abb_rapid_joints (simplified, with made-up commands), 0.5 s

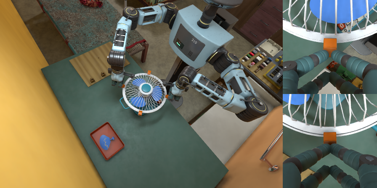R joints 96 15 -93 64 96 -91 8, 566 -69 243, 1 0 -100, 76 66 0, 0, tips 19 -5 131, 19 7 131, -19 6 131, -19 -7 131. L joints 103 61 -95 134 97 -91 114, 347 185 240, 1 2 -100, -75 -66 -2, 2, tips 18 9 129, 19 -9 130, -19 -5 130, -19 4 130. Torso joints 717. Base. Camera 776 299 971, -34 -28 -89, -79 60 11
T_ROB_R: MoveAbsJ [96.3,14.9,-92.9,63.7,95.7,-91.2,7.7], v10, fine, tool0;
T_ROB_R: g_MoveTo 0.0;
T_ROB_R: Set_thumb [18.6,-5.3,130.7];
T_ROB_R: Set_index [18.6,6.8,130.9];
T_ROB_R: Set_middle [-18.6,6.1,131.0];
T_ROB_R: Set_ring [-18.6,-6.5,130.9];
T_ROB_L: MoveAbsJ [102.9,61.1,-95.4,134.2,97.4,-90.5,114.3], v10, fine, tool0;
T_ROB_L: g_MoveTo 2.2;
T_ROB_L: Set_thumb [18.5,9.1,129.4];
T_ROB_L: Set_index [18.6,-9.3,129.7];
T_ROB_L: Set_middle [-18.6,-5.1,129.8];
T_ROB_L: Set_ring [-18.6,3.9,129.9];
Set_torso [716.9];
Set_base [0.0,0.0,0.0];

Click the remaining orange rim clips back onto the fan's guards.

T_ROB_R: MoveAbsJ [94.2,14.2,-93.5,62.1,94.7,-89.7,6.8], v20, fine, tool0;
T_ROB_R: Set_thumb [18.5,25.9,107.8];
T_ROB_R: Set_index [18.6,-36.0,92.2];
T_ROB_R: Set_middle [-18.6,-36.6,91.9];
T_ROB_R: Set_ring [-18.6,36.4,92.5];
T_ROB_L: MoveAbsJ [101.3,60.7,-96.5,133.6,95.3,-89.5,114.0], v20, fine, tool0;
T_ROB_L: g_MoveTo 0.0;
T_ROB_L: Set_thumb [18.5,-18.3,110.9];
T_ROB_L: Set_index [18.6,30.8,95.7];
T_ROB_L: Set_middle [-18.6,34.3,94.3];
T_ROB_L: Set_ring [-18.6,-35.6,93.4];
Set_torso [715.8];
Set_base [-0.1,0.2,0.0];
